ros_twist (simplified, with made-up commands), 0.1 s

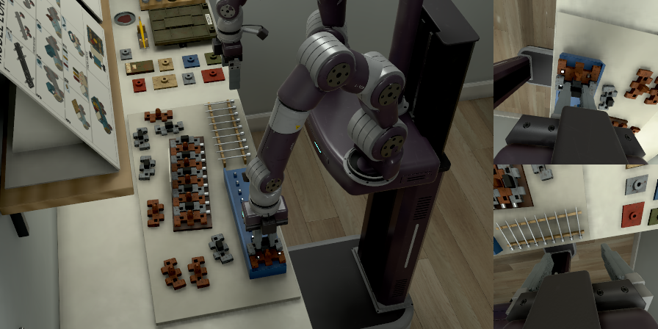R 303 -264 147, 0 0 -100, 0 -100 0, 94. L 334 269 81, -1 0 -100, 100 0 -1, 21. Base. Camera 577 1196 1331, -15 -68 -72, -98 22 0

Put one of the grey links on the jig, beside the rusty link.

right_twist: {linear: {x: 0.000, y: 0.000, z: 0.000}, angular: {x: 0.00, y: 0.00, z: 0.00}}
right_gripper: {position: 0.094}
left_twist: {linear: {x: -0.003, y: 0.006, z: -0.039}, angular: {x: 0.00, y: 0.00, z: 0.00}}
left_gripper: {position: 0.000}
cmd_vel: {linear: {x: 0.000, y: 0.000}, angular: {z: 0.00}}
